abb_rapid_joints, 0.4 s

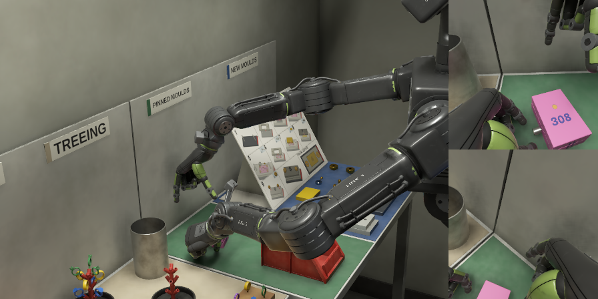R joints 77 8 -82 51 63 -63 54, 646 -9 121, -20 21 -96, 97 -6 -22, 70, tips 15 -11 123, 15 105 124, 7 44 74, -10 40 66, -22 39 60. L joints 57 31 -81 75 50 -31 69, 589 70 17, -3 -53 -85, -100 -4 6, 16, tips 15 -26 125, 14 -70 126, 6 -43 74, -10 -40 66, -22 -39 60. Torso joints 466. Base. Camera 125 1388 847, 27 -89 -37, -96 -28 -4
T_ROB_R: MoveAbsJ [76.6,7.8,-81.5,50.7,63.3,-62.5,54.0], vmax, fine, tool0;
T_ROB_R: g_MoveTo 70.5;
T_ROB_R: Set_thumb [15.4,-11.4,123.0];
T_ROB_R: Set_index [15.4,104.5,123.8];
T_ROB_R: Set_middle [6.6,43.7,73.7];
T_ROB_R: Set_ring [-10.1,40.4,66.0];
T_ROB_R: Set_little [-21.6,38.9,59.6];
T_ROB_L: MoveAbsJ [56.7,31.3,-81.3,75.2,50.0,-31.1,68.9], vmax, fine, tool0;
T_ROB_L: g_MoveTo 16.1;
T_ROB_L: Set_thumb [15.1,-25.7,124.8];
T_ROB_L: Set_index [14.4,-70.4,125.8];
T_ROB_L: Set_middle [6.2,-43.3,74.3];
T_ROB_L: Set_ring [-9.8,-40.2,65.9];
T_ROB_L: Set_little [-21.5,-38.8,59.6];
Set_torso [466.0];
Set_base [0.0,0.0,0.0];

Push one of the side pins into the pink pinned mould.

T_ROB_R: g_MoveTo 70.8;
T_ROB_R: Set_thumb [15.4,-11.2,123.0];
T_ROB_R: Set_index [15.3,105.3,124.1];
T_ROB_R: Set_middle [6.6,43.3,73.3];
T_ROB_R: Set_ring [-10.2,40.4,65.6];
T_ROB_R: Set_little [-21.0,39.0,59.0];
T_ROB_L: MoveAbsJ [56.8,31.2,-81.4,75.1,49.9,-31.6,68.8], vmax, fine, tool0;
T_ROB_L: g_MoveTo 3.9;
T_ROB_L: Set_thumb [15.1,-33.3,124.4];
T_ROB_L: Set_index [15.9,-59.1,125.7];
T_ROB_L: Set_middle [5.9,-43.5,73.7];
T_ROB_L: Set_ring [-9.8,-40.3,65.9];
T_ROB_L: Set_little [-21.1,-39.2,59.3];
